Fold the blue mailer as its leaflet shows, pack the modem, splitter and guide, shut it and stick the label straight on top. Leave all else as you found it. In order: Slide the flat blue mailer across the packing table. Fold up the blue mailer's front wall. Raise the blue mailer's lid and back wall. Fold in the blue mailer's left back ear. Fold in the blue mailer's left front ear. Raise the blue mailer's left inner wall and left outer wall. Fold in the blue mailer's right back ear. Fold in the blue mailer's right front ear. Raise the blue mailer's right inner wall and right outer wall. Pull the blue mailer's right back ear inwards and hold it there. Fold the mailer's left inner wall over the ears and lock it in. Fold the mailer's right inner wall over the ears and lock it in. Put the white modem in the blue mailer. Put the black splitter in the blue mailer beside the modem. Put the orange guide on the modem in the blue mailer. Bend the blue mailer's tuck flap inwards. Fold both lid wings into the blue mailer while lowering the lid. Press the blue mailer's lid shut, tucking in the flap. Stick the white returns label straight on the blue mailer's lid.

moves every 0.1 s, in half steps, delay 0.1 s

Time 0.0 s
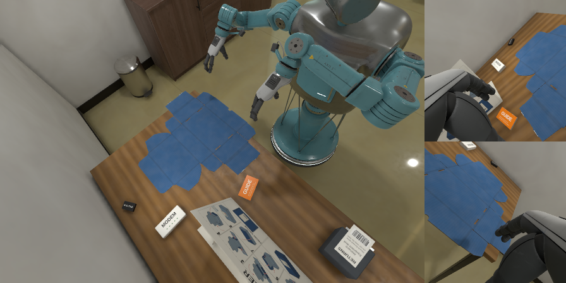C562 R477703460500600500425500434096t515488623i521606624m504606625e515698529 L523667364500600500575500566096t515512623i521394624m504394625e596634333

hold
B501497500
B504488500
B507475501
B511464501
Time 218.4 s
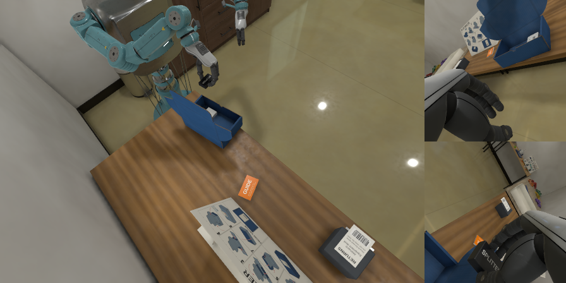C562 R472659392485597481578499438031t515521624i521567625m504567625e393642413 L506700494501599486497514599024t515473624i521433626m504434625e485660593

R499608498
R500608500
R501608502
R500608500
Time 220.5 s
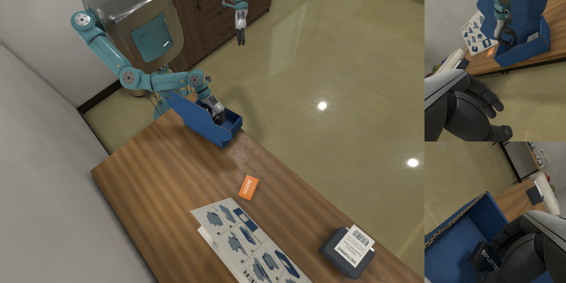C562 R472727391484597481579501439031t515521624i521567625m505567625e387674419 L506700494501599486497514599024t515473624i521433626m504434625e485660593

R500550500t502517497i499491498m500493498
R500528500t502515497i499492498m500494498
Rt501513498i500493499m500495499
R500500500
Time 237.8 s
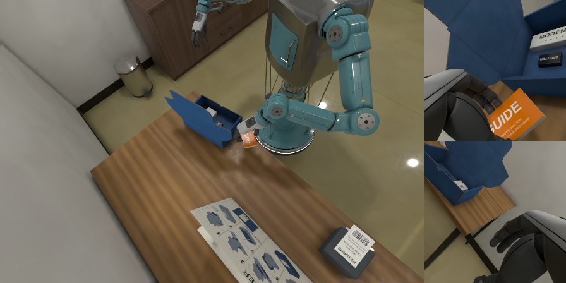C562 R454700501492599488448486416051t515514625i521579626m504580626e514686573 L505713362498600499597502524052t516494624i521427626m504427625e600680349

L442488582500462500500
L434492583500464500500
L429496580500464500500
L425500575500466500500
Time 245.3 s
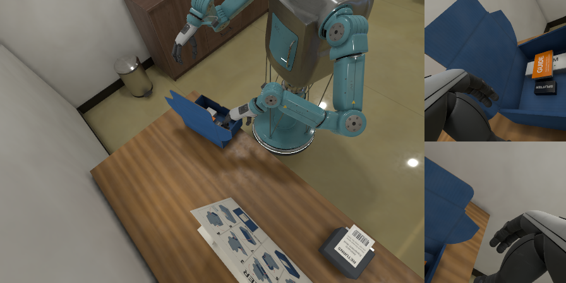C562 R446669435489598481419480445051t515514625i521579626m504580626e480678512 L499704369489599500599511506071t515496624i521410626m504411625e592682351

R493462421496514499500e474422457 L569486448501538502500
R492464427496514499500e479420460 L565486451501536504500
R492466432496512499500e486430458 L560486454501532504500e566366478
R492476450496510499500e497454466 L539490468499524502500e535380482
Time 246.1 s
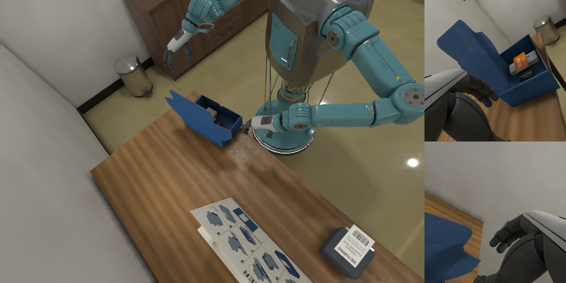C562 R444659414488597479412479458051t515514625i521579626m504580626e475657496 L517700356487599504595514472071t515496624i521410626m504411625e617646341

B501497505
B504490516
B509480531
B514470545
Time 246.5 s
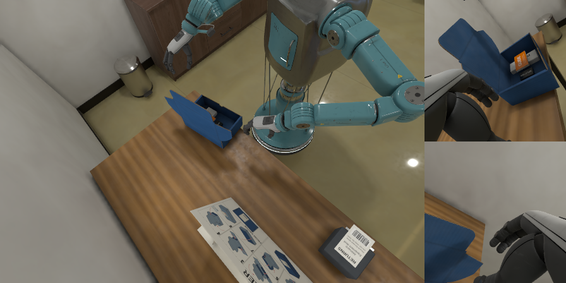C562 R444659411488597478413479455051t515514625i521579626m504580626e473657495 L519700356486599503596514475071t515496624i521410626m504411625e618646343

B517463556
B519459564
B521457568
B522456569
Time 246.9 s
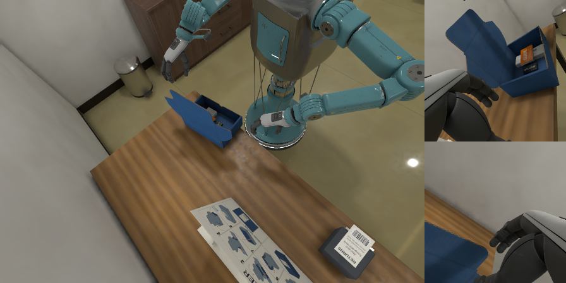C562 R443659399492597476422479440051t515514625i521579626m504580626e458657488 L527700358486599501599514493071t515496624i521410626m504411625e626646361

B521458566
B518463559
B514469549
B510477537
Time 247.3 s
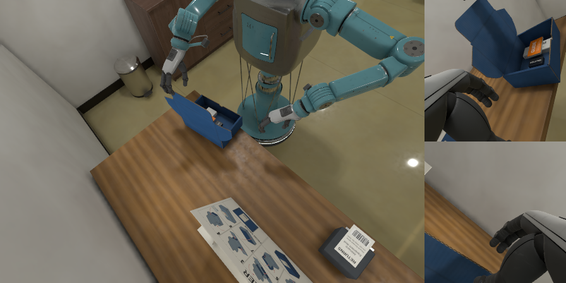C562 R444659386497597475435479426051t515514625i521579626m504580626e442657475 L534700362486599498598514512071t515496624i521410626m504411625e631646385

B506486522
hold
R502500499
hold
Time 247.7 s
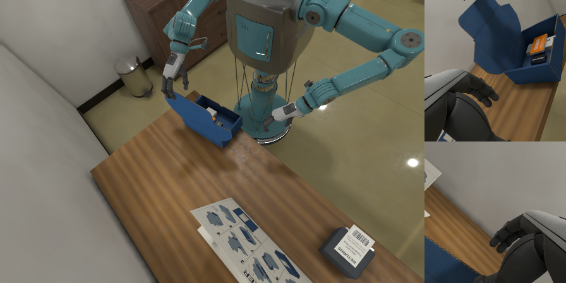C562 R445659382499597475440479423051t515514625i521579626m504580626e436657470 L536700363487599497598514517071t515496624i521410626m504411625e632646394

hold
hold
hold
hold
Rt500504500i500496500m500496500 L490498492510492508500t500495500i500503500m500504500
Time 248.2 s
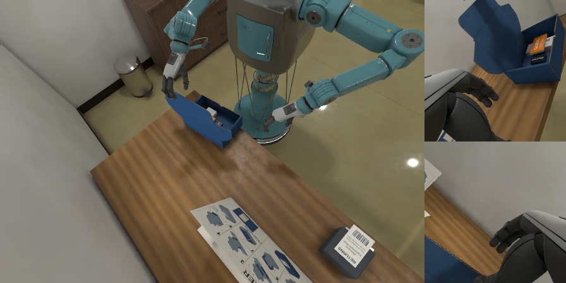C562 R446659382498597475440479423051t515514625i521579626m504580626e437657470 L537700363486599497598514517071t515496624i521410626m504411625e632646394

Rt500505500i500495500m500494500e493492504 L477498486523484514500t500490500i500509500m500510500
R500500500t500505500i500494500m500494500 L472498483528480519500t500488500i500511500m500512500
Rt500505500i500495500m500495500e489488507 L474498482528480519500t500488500i500511500m500512500
R499498502t499500500i500499500m500499500 L474498482528480519500t500499500i500504500m500501500
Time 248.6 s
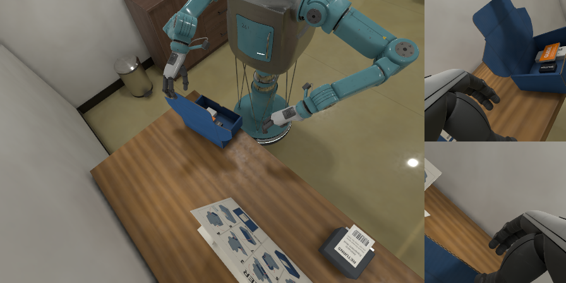C562 R446659382498597475440479423041t516518625i521574626m504574626e436656470 L533700361478597509594519528054t515487624i521418626m504419625e630656394

Rt500509499i500493499m500496499 L474500482526480520500t500491499i500506499m500503499
R501502502t500502500i500499500m500499500 L475500484526480520500t500501500i500503500m500503500
Rt500507499i500495499m500497499 L475500484528480519500t500497500i500505500m500505500
Rt500498500i500502500m500501500 L475498484528480517500t500496500m500501500
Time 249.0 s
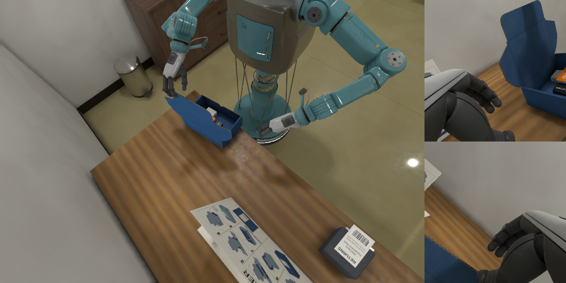C562 R446659383498597475440479423031t515524624i521569625m504571625e435655471 L527699358462589523585524546039t515480624i521426625m504425625e627665395

L475500484526480518500t501479495i499513497m500506498
R499500502 L475500484526480518500t499500500i500501500m500501500
L475500484526478520500t500504501
L475500484528478519500
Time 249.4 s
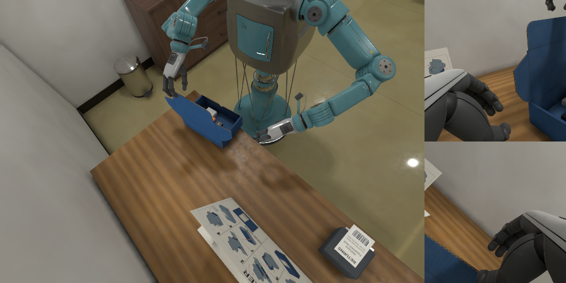C562 R445659383498597475440479423033t515523624i521571625m504571625e434655471 L521699355447577534574524563022t516469622i521434624m504430624e623671395

L475502484528480519500
R500498500 L473500485526480520500i500499500
R501498502 L473500487526480518500t500501500
L473500487526480518500
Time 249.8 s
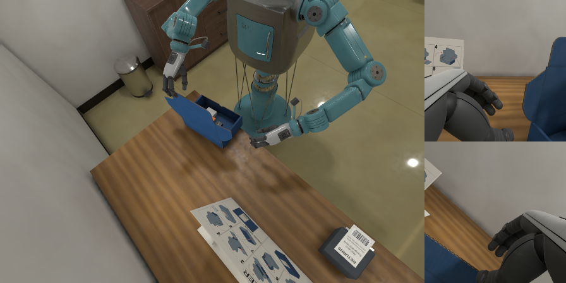C562 R445659383498597475440479423034t515522624i521571625m504571625e434655471 L514698352431561539560519578033t515477624i521429625m504428625e619678396

L475502486528480519500
L473502487528480519500
L473502487528480517500
R499500502 L473502487526480518500
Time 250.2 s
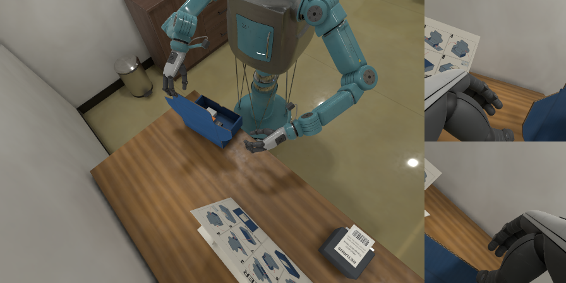C562 R445659383498597475440479423034t515522624i521571625m504571625e434655471 L508697349418542539546509588034t515478624i521429625m504428625e615683398

L476500488524480518500
L484500494516488512500
hold
hold
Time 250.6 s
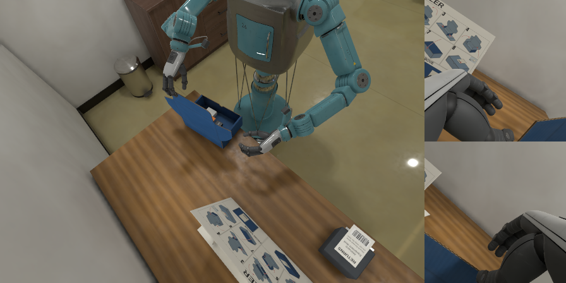C562 R445659384498597475440479423034t515522624i521571625m504571625e434655472 L503697347410526534535498594034t515478624i521429625m504428625e611687399

hold
hold
R499520504t500502500i500498500m500498500
R498538507t500505500i500496500m500495500
R497544505i500496500
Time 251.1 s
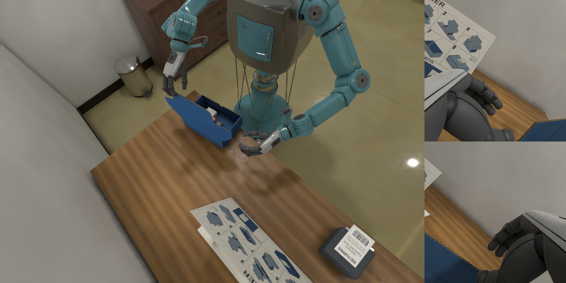C562 R445660384498597475440479423033t515523624i521570625m504571625e434656472 L503697347410526534534498594034t515478624i521429625m504428625e611687399

R499542502t500504500i500496500m500495500
R500540500t500504500i500496500m500495500
R500538500i500496500m500495500
R500524500t500504500i500496500m500495500
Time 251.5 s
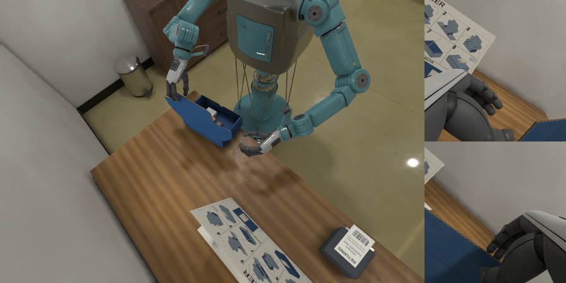C562 R445669385498597475440479423022t516528624i521565625m504565625e434662475 L503697347410526534534498594034t515478624i521429625m504428625e611687399

Rt500504500i500496500m500495500
Ri500495500m500495500
Rt499504500i500495500m500495500
Rt499504500i500495500m500495500
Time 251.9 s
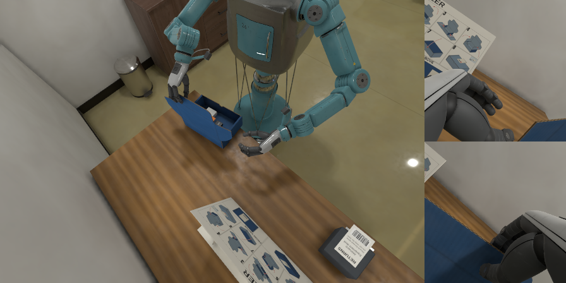C562 R445672385498597475440479423011t516533624i521560625m504558625e434664476 L503697347410526534534498594034t515478624i521429625m504428625e611687399

Rt500504500i500495500m500495500
Rt500504500i500495500m500495500
Rt500504500i500495500
Rt501506498i499496498m500498498
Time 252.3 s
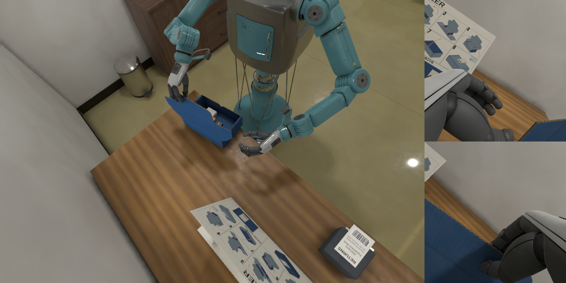C562 R445672385498597475440479423002t515537624i521554626m504553626e434664476 L503697347410526534534498594034t515478624i521429625m504428625e611687399

Rt502520492i499487494m500493496
R500502500499500502500t504533482i498480488m501489493
R503502503488500510500t505536480i498477487m501487493
R507504511478500517500i497477487m500486492
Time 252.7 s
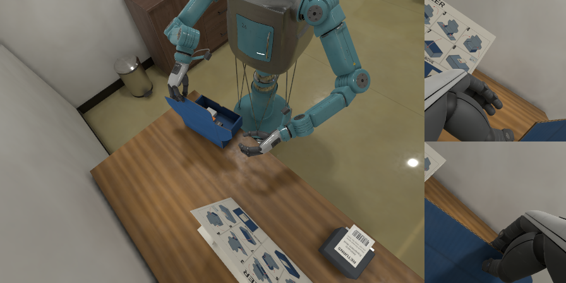C562 R445672385498597475440479423000t515540624i522552625m505552625e434664476 L503697347410526534534498594034t515478624i521429625m504428625e611687399

R510506514472500520500e486528533
R510508512471500523500i498476487
R510510512473500522500
R510514514473500522500
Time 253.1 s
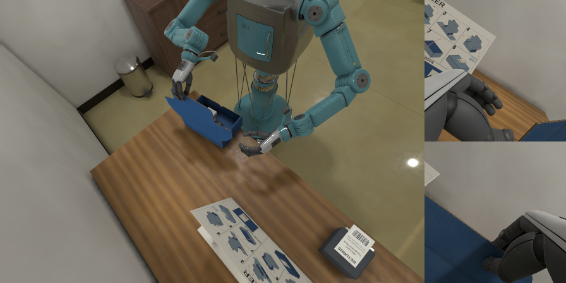C562 R446672386484589458444457429000t516541623i521552625m506552625e432669482 L503697347410526534534498594034t515478624i521429625m504428625e611687399

R510518514473500522500
R510522514473500522500
R507526509472500520500
R500532500472500520500t504532482
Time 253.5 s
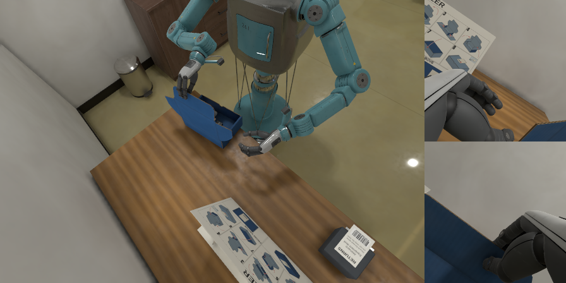C562 R448673389471575441453435440000t516541623i521553625m506552625e432677488 L503697347410526534534498594034t515478624i521429625m504428625e611687399

R490538488473500522500e509530526
R483544478473500522500e512526520
R484552480475500521500t504531483i498474486m499484491e517530516
R488560487475500521500e521534515
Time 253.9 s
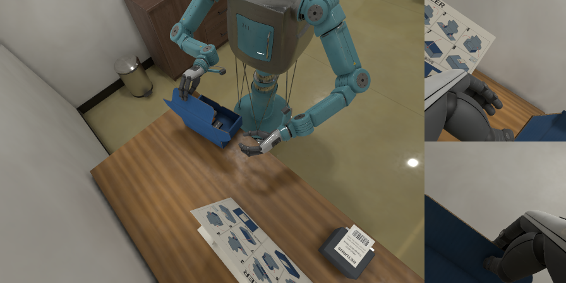C562 R447676387461555426465417457000t516542623i521553625m506553626e433683493 L503697347410526534534498594034t515478624i521429625m504428625e611687399

R491562490475500521500e525532510
R493560491476500519500e526528503
R496544495487500512500
R498528499497500503500t505534481i498477487
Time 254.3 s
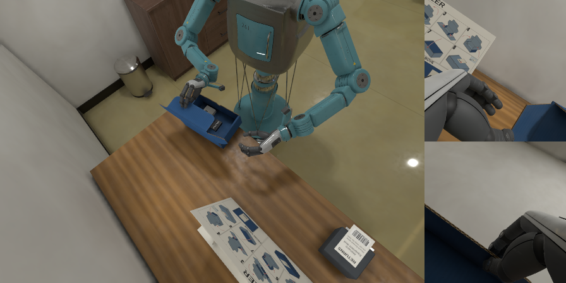C562 R445684384454532417480405474000t515540624i521551625m505553625e438689495 L503697347410526534534498594034t515478624i521429625m504428625e611687399

hold
hold
R501512504t504527487i498482491m500488494 L498500499
R505506509t501510497i499494498m500496498 L493500498
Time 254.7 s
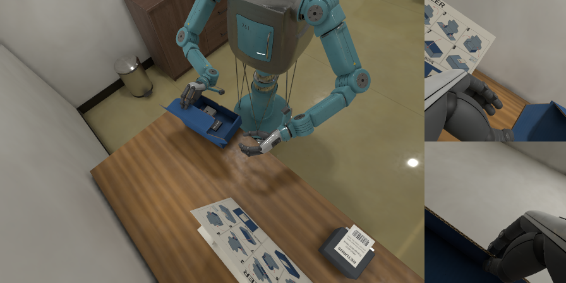C562 R445686384453528416482404478000t515540624i521551625m505553625e439690495 L503697347410526534534498594034t515478624i521429625m504428625e611687399

R506500515t500499500i500501500m500501500
R508496523t500499500i500501500 L494502500
R510488537503500497500t500499500i500501500m500502500 L494502500
R505484548503500495500t500498500i500501500m500502500 L494500500
